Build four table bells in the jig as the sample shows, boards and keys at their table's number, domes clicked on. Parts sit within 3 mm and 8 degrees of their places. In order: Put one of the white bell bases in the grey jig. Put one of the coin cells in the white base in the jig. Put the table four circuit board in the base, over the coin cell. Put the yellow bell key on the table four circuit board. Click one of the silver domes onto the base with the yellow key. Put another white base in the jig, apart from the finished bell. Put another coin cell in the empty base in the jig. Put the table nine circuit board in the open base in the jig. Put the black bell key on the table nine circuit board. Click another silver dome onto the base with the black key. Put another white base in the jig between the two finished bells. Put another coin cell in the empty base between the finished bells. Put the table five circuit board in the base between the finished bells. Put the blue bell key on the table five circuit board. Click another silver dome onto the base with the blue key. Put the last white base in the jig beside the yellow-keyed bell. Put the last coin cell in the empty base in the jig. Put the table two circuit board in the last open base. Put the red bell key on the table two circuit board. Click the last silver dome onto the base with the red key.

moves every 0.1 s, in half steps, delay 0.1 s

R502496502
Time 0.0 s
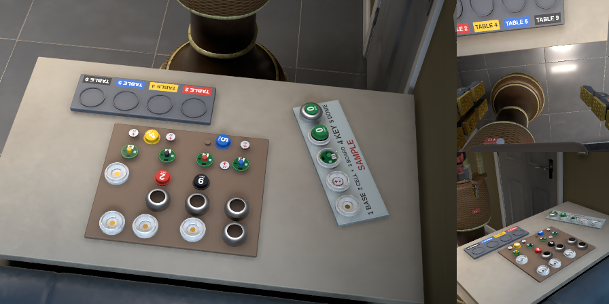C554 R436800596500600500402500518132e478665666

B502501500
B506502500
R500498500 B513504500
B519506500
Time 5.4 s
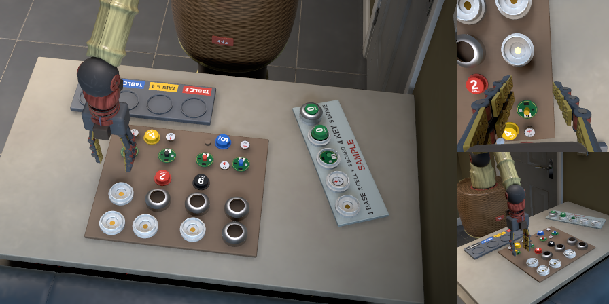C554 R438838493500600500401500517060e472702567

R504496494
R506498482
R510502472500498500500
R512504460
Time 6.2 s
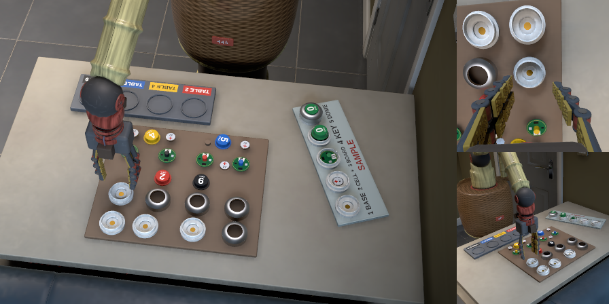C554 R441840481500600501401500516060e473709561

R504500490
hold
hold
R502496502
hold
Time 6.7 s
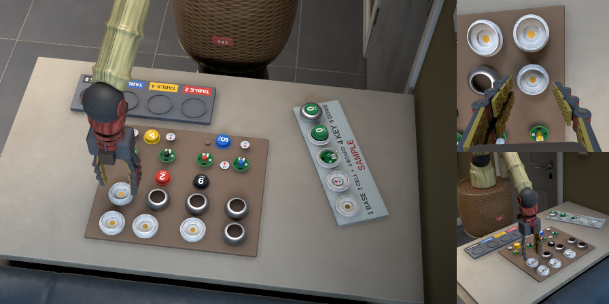C554 R442840478500600500401500516060e474712560

hold
R500502502
R500508502
R500516502
R500520500
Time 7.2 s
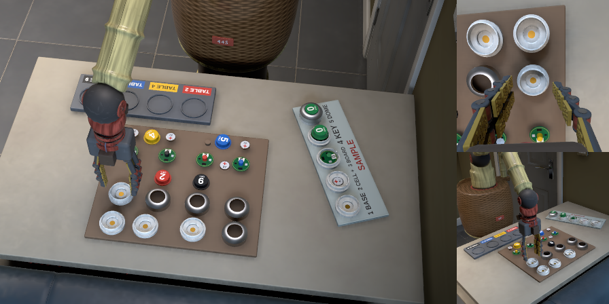C554 R442841478500600500401500516060e474712559

R500520502
R500516502
R500508502498498502500
R502504502
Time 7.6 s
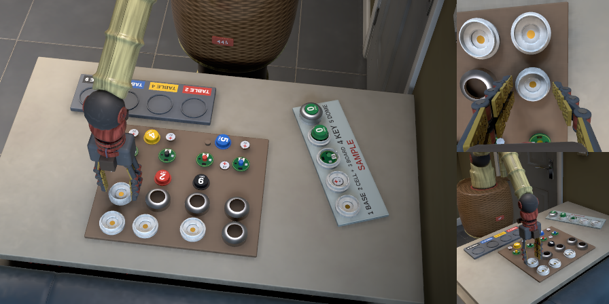C554 R441846478500600500401500516060e473715558

R502500502500500500500
R502500502
hold
hold
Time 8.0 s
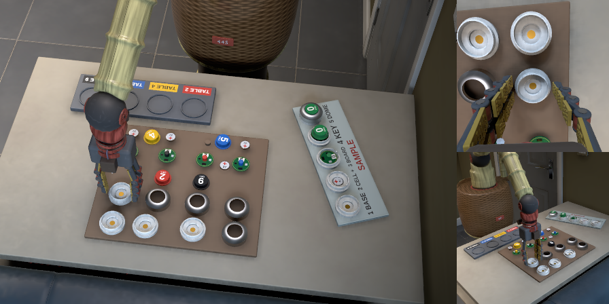C554 R442847478500600500401500516060e473716558

hold
R500496502500500500480
hold
hold
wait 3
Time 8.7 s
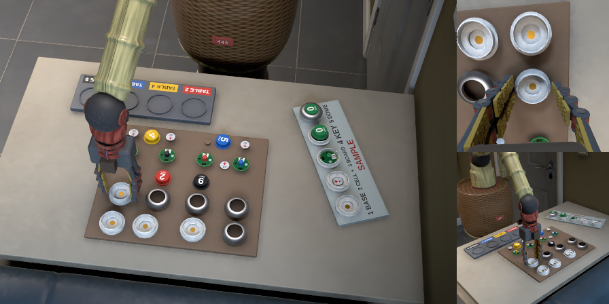C554 R441847478500600500401500516054e473716558

hold
hold
hold
hold
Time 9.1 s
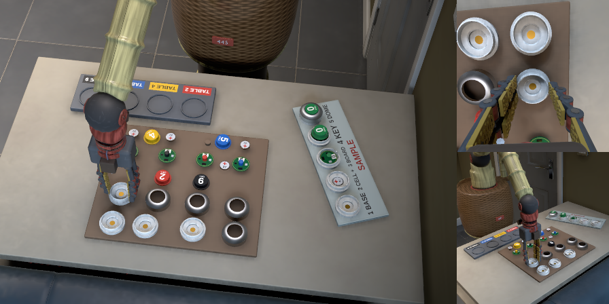C554 R441847478500600500401500516048e473716558

R502494502
R502484502
R502470504
R502448512
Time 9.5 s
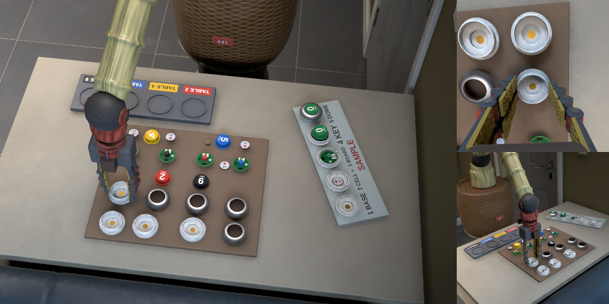C554 R442846478500600500401500516047e473715558

R506434524
R517438558
R527456594
R531476614
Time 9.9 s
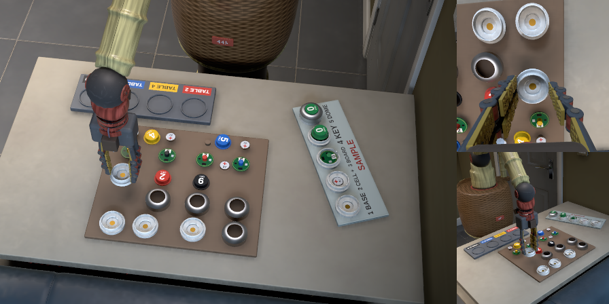C554 R444835486500600500401500516047e475705564

R533488618
R533498616
R531498616
R531498618
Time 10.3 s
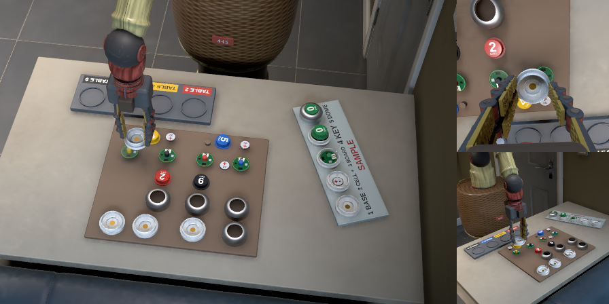C554 R451833510500600499401500516047e479690577

R531496616
R531498608
R527498596
R523502580
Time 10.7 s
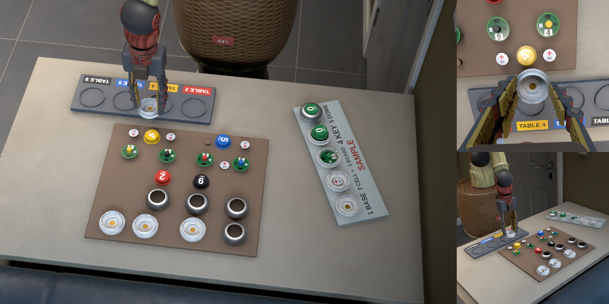C554 R457833533500600499401500516047e482680590

R517504564
R512510546
R508512528
R504512514
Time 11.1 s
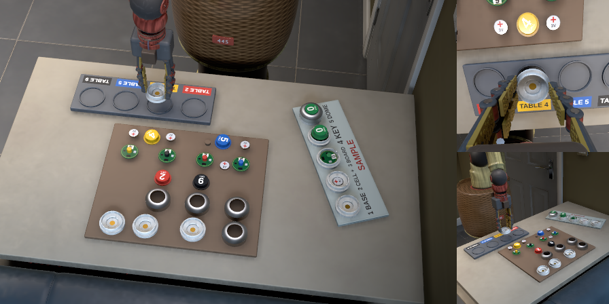C554 R460835545500600500401500516047e484677596

R502508506
R500502502
hold
hold
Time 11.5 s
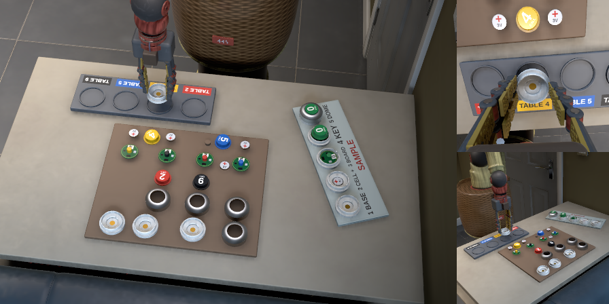C554 R460837546500600500401500516047e483678595

R500504502
R502512500
R502520500
R500522500
R500522502
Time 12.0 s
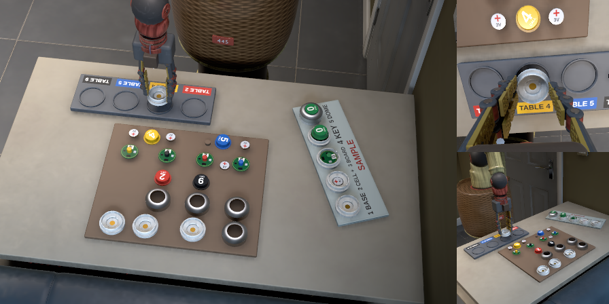C554 R460840546500600501401500516047e483680593

R500520502
R502516504
R500510502
R500504502
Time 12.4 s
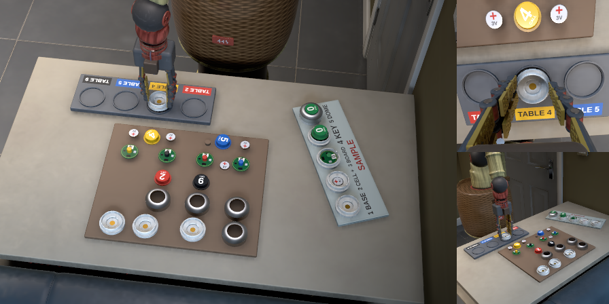C554 R460844546500600501401500516047e481683590

R500502502
R500502502
hold
hold
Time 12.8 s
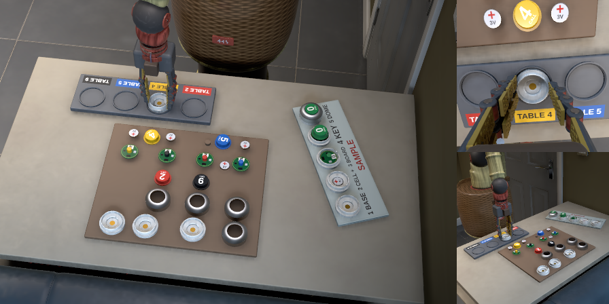C554 R460846546500600500401500516047e481684590

hold
hold
hold
R500500502
hold
hold
R500498502
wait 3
R500498502500500500510
R500498502500500500509
hold
hold
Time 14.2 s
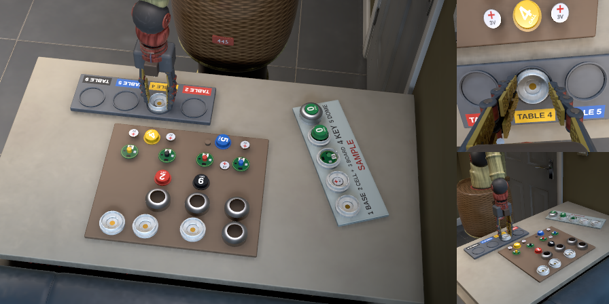C554 R460846546500600500401500516048e481684589

hold
hold
R500490502
R500478500498498500500
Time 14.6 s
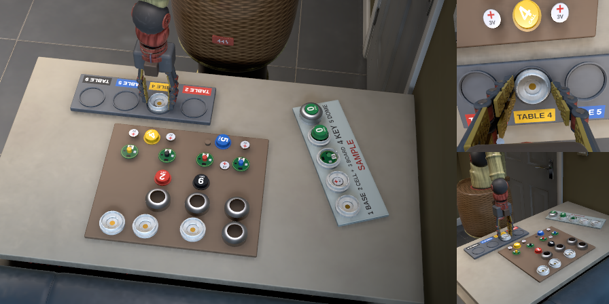C554 R460846546500600500401500516057e481684589

R504466490498492500500
R512454468500480500500
R519454442500470500500
R525470416500460500500
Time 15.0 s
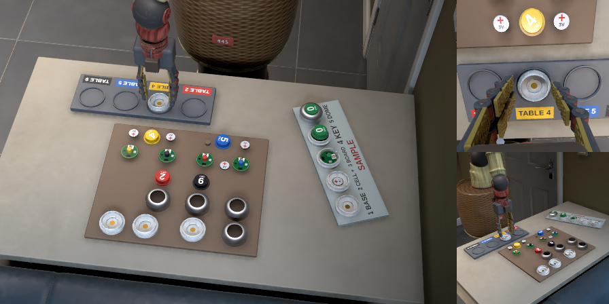C554 R461840543500600500400500509057e483681592

R527490408500454500500
R525500416500450500500
R519506438500450500500
R514510460498454500500
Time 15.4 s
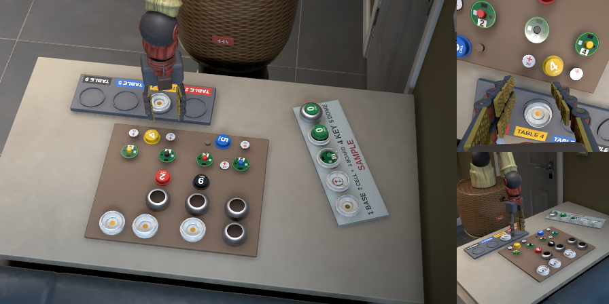C554 R467837525500600501403500477057e487684584

R508514478498460498500
R502512492498468498500
R500508500498476500500
R498502502
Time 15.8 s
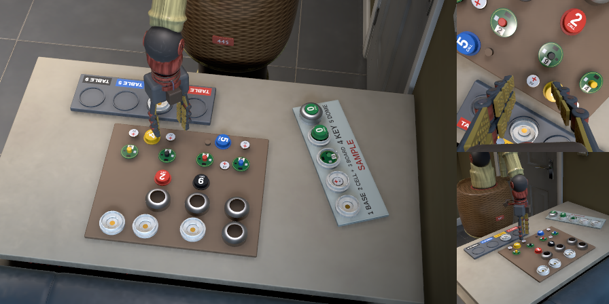C554 R469840519500600501414500449057e488687579

hold
hold
hold
R500504502500500500478
R500510502
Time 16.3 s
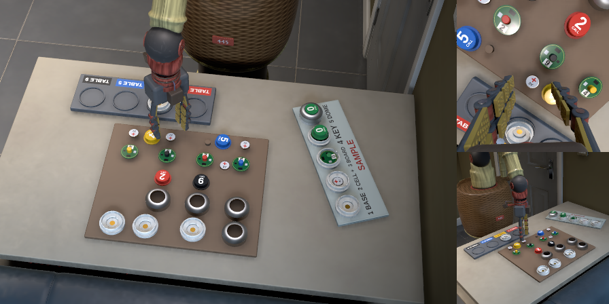C554 R469841519500600500416500445057e487688579

R500518502
R500520502
R500520502
R500516502
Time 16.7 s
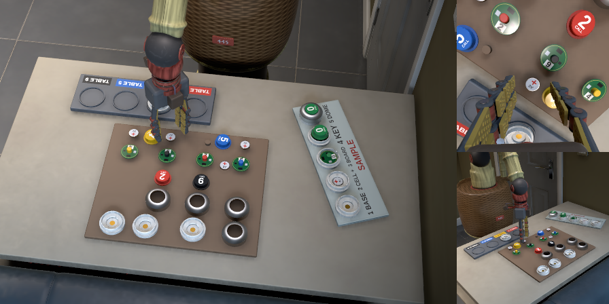C554 R469845519500600500416500445050e487690577

R500512502
R500506504
R500502502
hold
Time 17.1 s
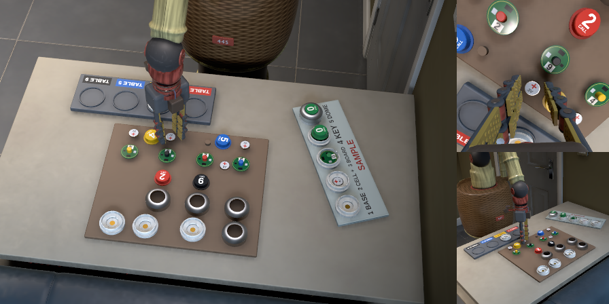C554 R469848519500600500416500445035e486692576

R500498502
hold
hold
R500496502500500500482
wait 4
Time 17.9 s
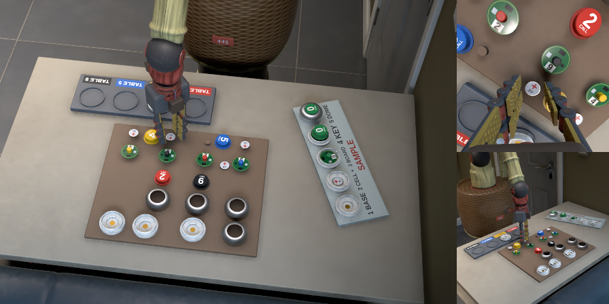C554 R469848519499600500416500445033e487692576

hold
hold
hold
R500498502500500500493
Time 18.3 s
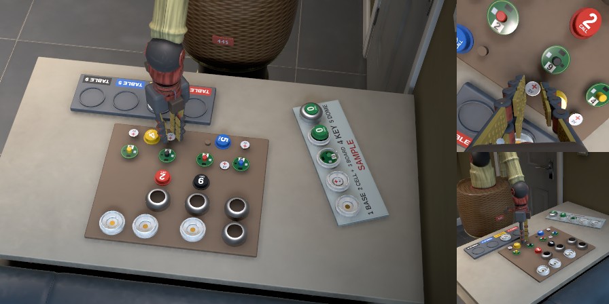C554 R469848519500600500416500445022e487692576

R500498502500500500504
R500492502
R500480502
R498462506
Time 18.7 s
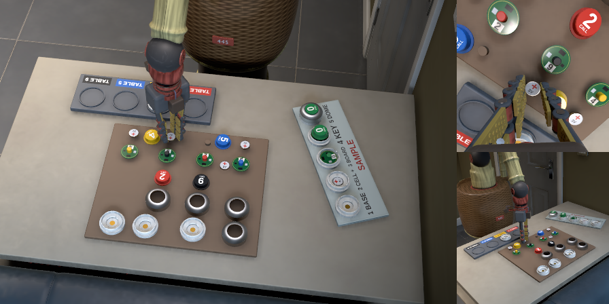C554 R469847519499600500416500445022e487692576

R496444512
R488436534500502498500
R481442564500504498500
R475462586
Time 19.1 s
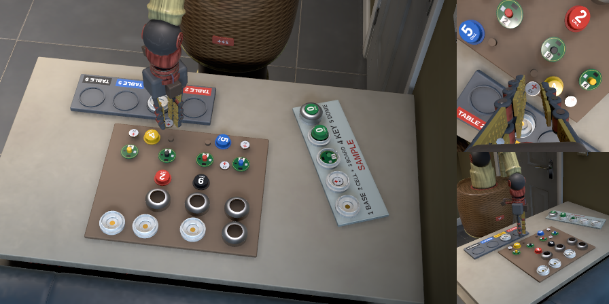C554 R467837524500600500416500446022e487685582

R473482588500502500500
R477498578502504500500
R481504564
R487508548502502502500
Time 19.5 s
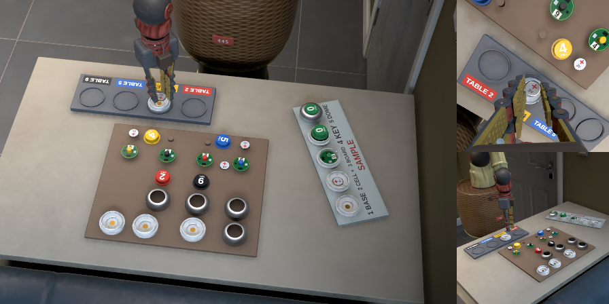C554 R462834541501600499415500448022e485678594

R492512532502502502500
R496512518
R498510508
hold
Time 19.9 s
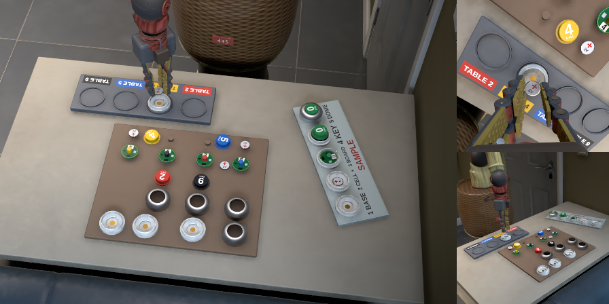C554 R460837546500600500414500449022e484678596

R500500502
hold
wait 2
R500502500
R500508500
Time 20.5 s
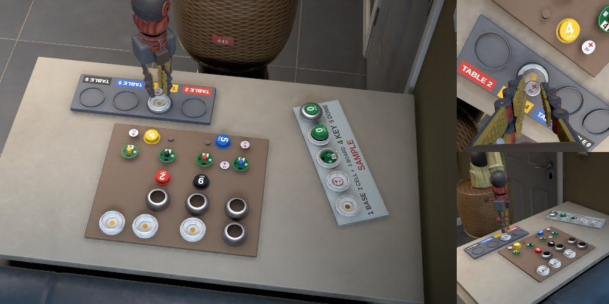C554 R460837546500600500414500449022e483678595

R502514500
R502516502
R500516502
R500514502
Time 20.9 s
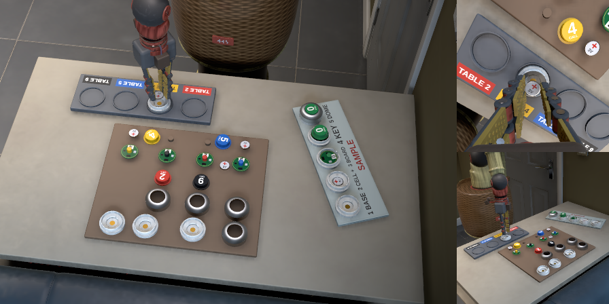C554 R460841546500600501414500449022e483680593

R500510502
R500506502
R500502502
R500502502
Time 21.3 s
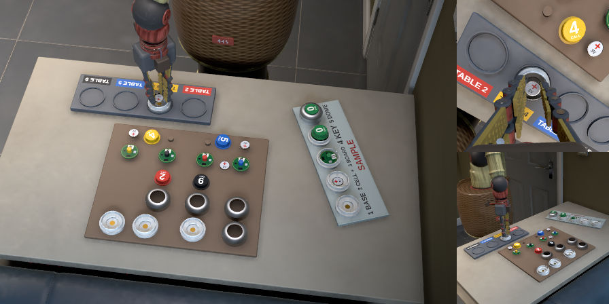C554 R460843546500600500414500449022e482682591

hold
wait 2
R502498502500500500510
R502498502500500500509
hold
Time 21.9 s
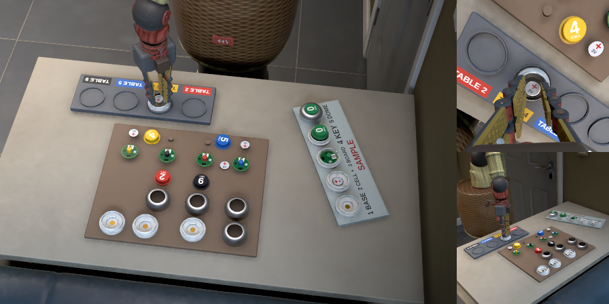C554 R460844546500600500414500449022e482683591

hold
hold
hold
hold
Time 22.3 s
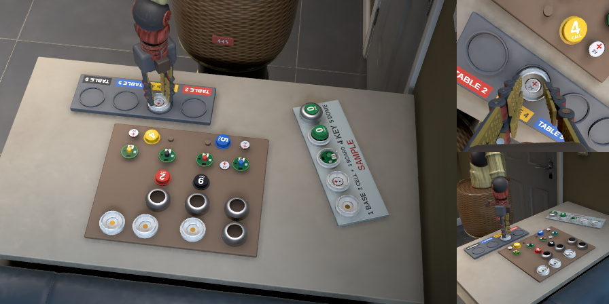C554 R460844546500600500414500449032e482683591

hold
hold
hold
hold
R500498502498500500530
